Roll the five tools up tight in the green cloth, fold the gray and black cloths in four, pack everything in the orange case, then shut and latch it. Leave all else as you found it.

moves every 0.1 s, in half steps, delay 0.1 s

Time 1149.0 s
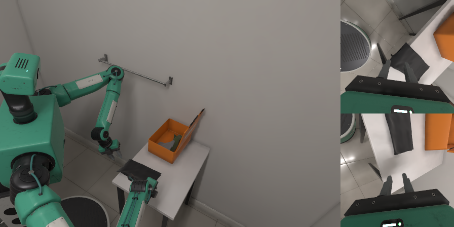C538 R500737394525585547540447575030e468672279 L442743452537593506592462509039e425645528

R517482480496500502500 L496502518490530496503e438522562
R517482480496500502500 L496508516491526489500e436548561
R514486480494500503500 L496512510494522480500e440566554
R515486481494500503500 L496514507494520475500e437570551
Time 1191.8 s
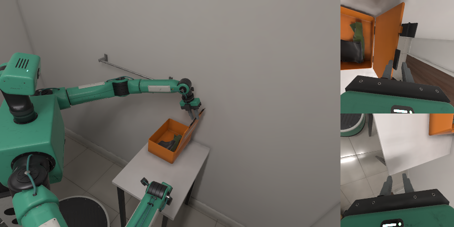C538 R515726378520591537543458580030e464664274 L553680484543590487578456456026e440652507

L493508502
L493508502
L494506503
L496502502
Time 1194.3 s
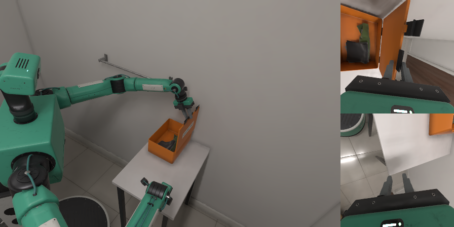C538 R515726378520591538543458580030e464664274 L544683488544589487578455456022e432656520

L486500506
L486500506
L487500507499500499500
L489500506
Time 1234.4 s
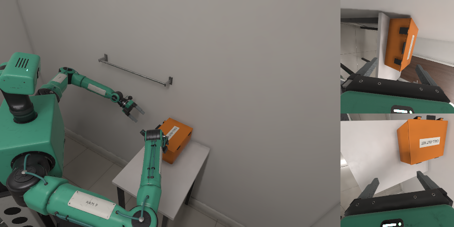C538 R507707433520591537543458580110e492661320 L467722525580550467543414474110e334673561

hold
hold
hold
hold
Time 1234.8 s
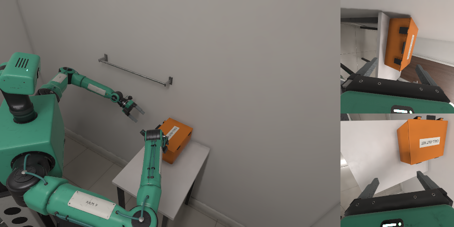C538 R507707433520591537543458580110e492661320 L467721525580550467543414474110e334673561

hold
hold
hold
hold
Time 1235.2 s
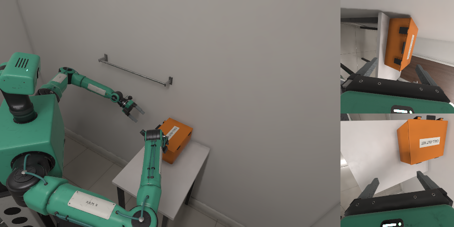C538 R507707433520591537543458580110e492661320 L467721525580550467543414474110e334673561

hold
hold
hold
hold
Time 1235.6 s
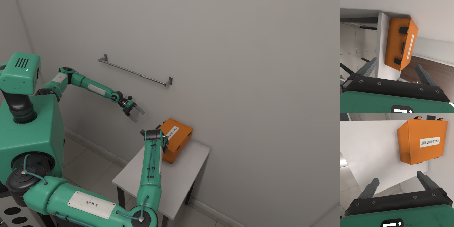C538 R507707433520591537543458580110e492661320 L467721525580550467543414474110e334673561

done
